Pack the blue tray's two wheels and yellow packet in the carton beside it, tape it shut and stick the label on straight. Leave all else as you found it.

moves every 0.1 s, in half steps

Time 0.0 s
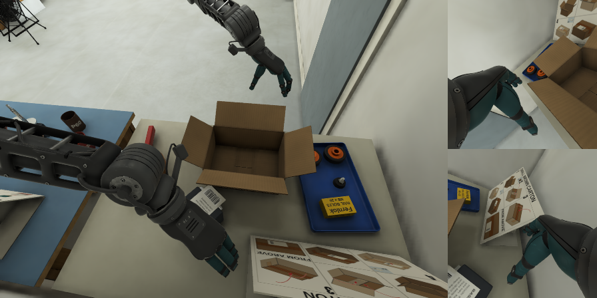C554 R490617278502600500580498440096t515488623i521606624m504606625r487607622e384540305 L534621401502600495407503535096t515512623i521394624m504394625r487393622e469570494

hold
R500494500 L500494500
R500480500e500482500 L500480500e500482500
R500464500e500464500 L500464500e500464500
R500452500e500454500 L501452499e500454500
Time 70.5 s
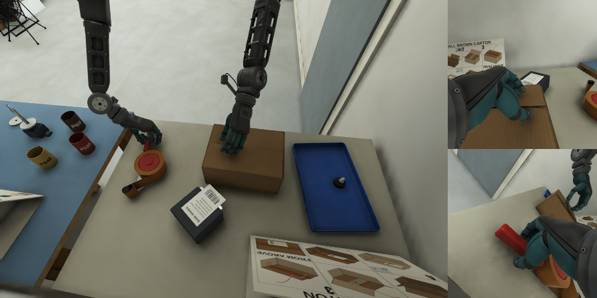C554 R418666382502598479600500508042t515518624i523575625m506575625r490540567e407545434 L495638358452584474487522597044t515483624i521424626m504424625r487423622e539545457

Lr500499500
Rt500505500i500496500m500495500
R498500502 Lt497506500
R498502504t500505500i500496500m500495500
R498502506t500504500i500496500m500495500
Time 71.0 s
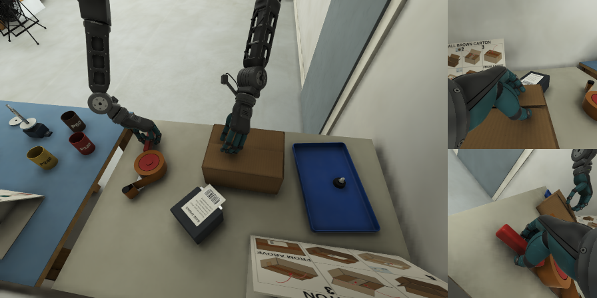C554 R418666383502598479600500508032t515524624i523571625m506570625r490540566e407545434 L495638358452584474487522597043t515482624i521424626m504424625r488423621e539545457

Rt500504500i500496500m500495500
R498500502t500504500i500496500m500495500
Rt500504500i500496500m500495500 Lr499500501
Rt500504500i500496500m500495500
Rt500504500i500496500m500494500
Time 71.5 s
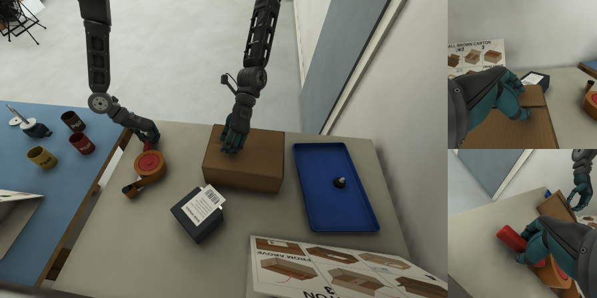C554 R418666383502598479600500508020t515528625i523565625m506563626r490540566e407545434 L495638358452584474487522597044t515482624i521424626m504424625r487423622e539545457

Rt500499500i500496500m500500499
Ri500496500
Rt500502499i501500500m500498499
Rt501508498i500499499m500495499
Rt501513497i499497499m500493498r500500497
Rt501515496i499495498m500493497 Lt498506500
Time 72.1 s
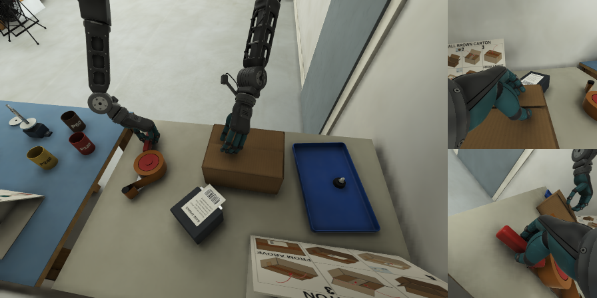C554 R418666383502598479600500508018t515529624i524562625m507562625r490540564e407545434 L495638358452584474487522597044t515482624i521424626m504424625r487423622e539545457

R500496502t501514497r500500497 Lr500499500
R500474504t501512497r500500497
R500448508502502502500m499493498
R498430512504502502500t500511497r500500497
R498420514504500500500t501510498i499495499r500501497
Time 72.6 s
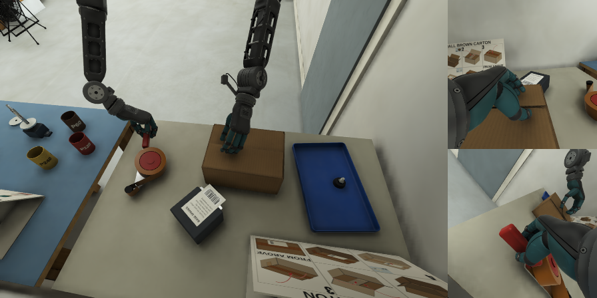C554 R418655385500598481600501507018t514530624i524563625m507564627r490540560e405539442 L495638358452584474487522597044t515483624i521424626m504424625r488423621e539545457

R498414508504500500500t502509498m499490496
R498414502504500500500 Lt497506500
R500416492504500498500t503509498i499496499m499489495r500501498e486462530
R500418484506500498500
R502420474t504510498
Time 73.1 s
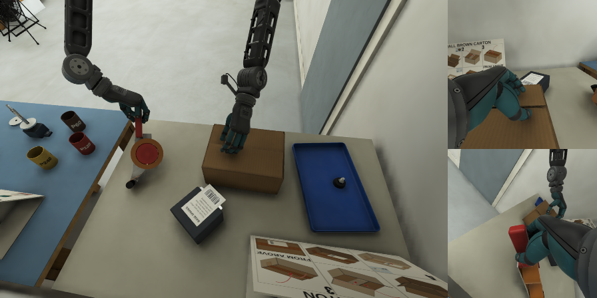C554 R418633383500599486600501507019t514529624i523562625m506564627r490542556e400527451 L495638358452584474487522597044t515483624i521424626m504424625r488423621e539545457

R500424466504500500500i500497499r500501499
R501430456506500500500
R503434448506502500500 Lr500500501
R503432450504502498500t500510497m500490495
R501430460504500498500e484500488
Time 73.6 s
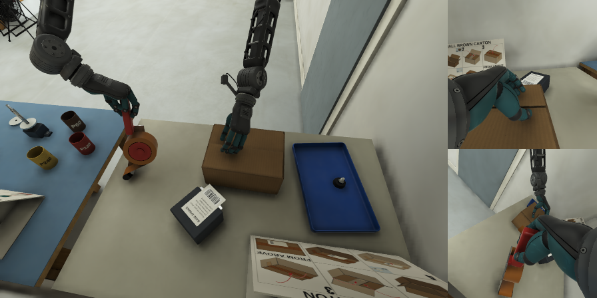C554 R419614372500600490600501507018t517529625i524562625m506562626r490543556e394525450 L495638358452584474486522597044t515483624i521424626m504424625r488423622e539545457

R500436478 Lt497505501
R500446492 Lr499500500
R500468498
R500488502t497510498
hold
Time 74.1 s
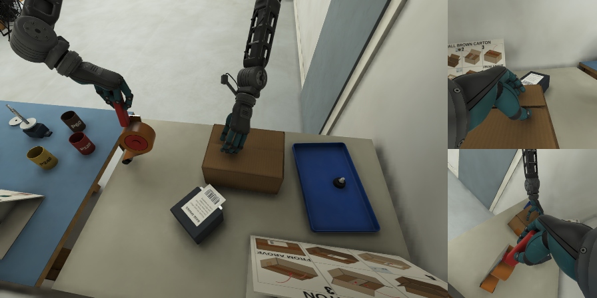C554 R419605370500600491600500507018t517529625i524563625m506561626r490543556e392522450 L495638358451584474487522597043t515482625i521424626m504424625r487423622e539545457

hold
Lt497506500
Lr500500499
R504484494502500498500t499520493i499492498m499488494r500500501
R510460486504500494500t501533486i498486495m499482490
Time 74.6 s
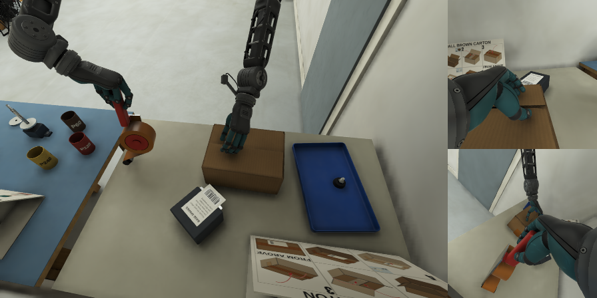C554 R420603369501600492600499507017t517530625i524562625m506561626r490543556e392522450 L495638358451584474487522597044t515482624i521424626m504424625r488422621e539545457

R522438472508498488500t502539481i497483493m499479487
R539430457514496480500t502538482i497482493m498478488 Lr499501501
R555430445518494476500t502538482i497481493m499477488
R563436439520496476500m501478488r500500499
R569442439520496478500t501538482
